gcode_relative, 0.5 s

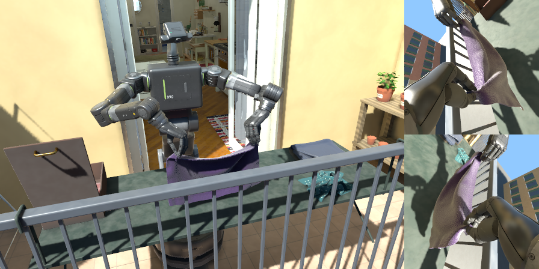R 551 -59 1064, 16 -2 -99, 12 99 0, 0, tips 13 39 123, 25 50 125, 4 52 126, -12 47 122, -28 49 109. L 526 279 1064, 17 5 -98, -23 97 1, 0, tips 8 -38 124, 17 -52 125, 3 -54 127, -13 -47 122, -28 -49 109. Base. Camera 1597 -143 1623, -89 16 -42, 19 98 -4

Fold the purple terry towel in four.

T2 G91 G1 X0.0 Y0.0 Z0.0 A0.0 B0.0 C0.0 S0.0
